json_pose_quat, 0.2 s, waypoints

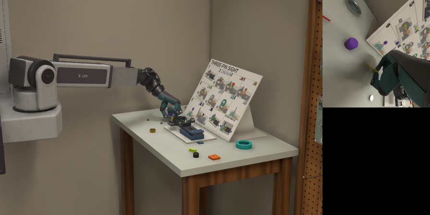R 677 243 11, -6 -32 -95, 98 -19 0, 0, tips 18 38 104, 19 56 103, 6 33 78, -8 29 71, -17 30 62. Base. Camera -84 -1946 733, 30 91 -28, 95 -31 0
{"arm": {"position": [0.677, 0.243, 0.011], "rotation": [0.107, 0.760, 0.628, -0.127], "gripper": 0.000, "thumb": [0.018, 0.038, 0.104], "index": [0.019, 0.056, 0.103], "middle": [0.006, 0.033, 0.078], "ring": [-0.008, 0.029, 0.071], "little": [-0.017, 0.030, 0.062]}, "base": [0.000, 0.000, 0.000]}

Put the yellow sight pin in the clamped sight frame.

{"arm": {"position": [0.678, 0.231, 0.031], "rotation": [0.103, 0.760, 0.638, -0.067], "thumb": [0.018, 0.040, 0.102], "index": [0.020, 0.053, 0.101], "middle": [0.006, 0.032, 0.075], "ring": [-0.009, 0.028, 0.068], "little": [-0.016, 0.031, 0.060]}}
